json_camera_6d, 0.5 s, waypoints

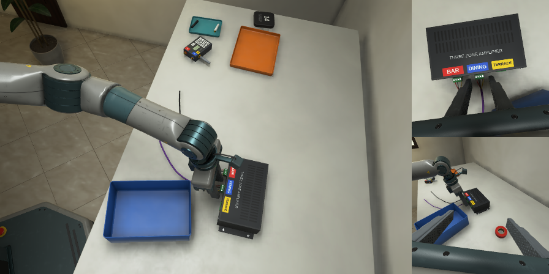R -81 308 489, 52 -31 80, 68 71 -17, 128. L 32 145 845, 20 54 82, -22 84 -50, 41. Camera 835, 6 -50 -87
{"right": {"position": [-0.081, 0.308, 0.489], "rotation": [0.513, -0.634, -0.579, 0.684, 0.709, -0.170], "gripper": 0.128}, "left": {"position": [0.032, 0.145, 0.845], "rotation": [0.956, 0.078, -0.282, -0.215, 0.839, -0.499], "gripper": 0.041}}

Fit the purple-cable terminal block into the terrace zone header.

{"right": {"position": [-0.081, 0.308, 0.489], "rotation": [0.511, -0.635, -0.579, 0.685, 0.708, -0.172], "gripper": 0.128}, "left": {"position": [0.036, 0.148, 0.848], "rotation": [0.956, 0.077, -0.282, -0.215, 0.839, -0.499], "gripper": 0.041}}
